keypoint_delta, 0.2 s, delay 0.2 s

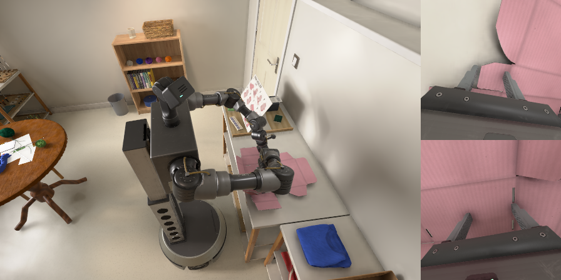R 254 1112 670, 1 100 0, 19 0 -98, 88. L 340 1107 891, 38 92 -11, 8 -15 -99, 56. Base. Camera 1127, -4 72 69, 100 5 0

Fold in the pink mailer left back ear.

R500505499497499506499501498 L502504489498500502499500493 B500500500
